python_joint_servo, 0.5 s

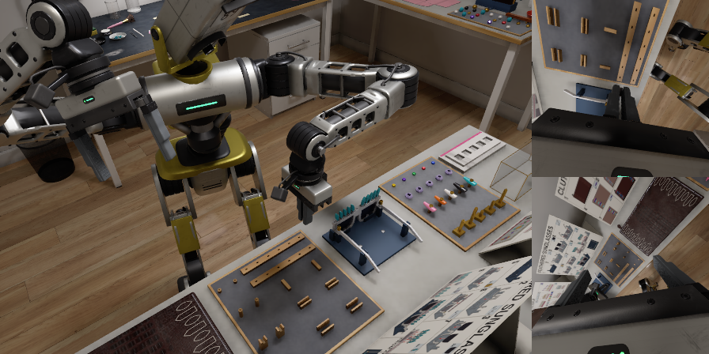R joints 123 41 -72 95 -75 103 -93, 431 -152 433, 40 19 -90, -36 -87 -34, 110. L joints 99 45 -94 116 97 -90 -3, 385 151 144, 0 0 -100, -96 -27 0, 6. Torso joints 344. Base. Camera 935 -95 799, -72 21 -66, 32 94 -5
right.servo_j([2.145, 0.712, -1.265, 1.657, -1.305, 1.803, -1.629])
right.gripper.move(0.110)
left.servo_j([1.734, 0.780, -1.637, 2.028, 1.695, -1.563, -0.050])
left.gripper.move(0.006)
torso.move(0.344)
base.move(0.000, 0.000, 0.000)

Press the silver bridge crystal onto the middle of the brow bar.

right.servo_j([2.145, 0.712, -1.265, 1.656, -1.305, 1.804, -1.629])
left.servo_j([1.785, 1.152, -1.672, 2.156, 1.694, -1.604, -0.292])
left.gripper.move(0.000)
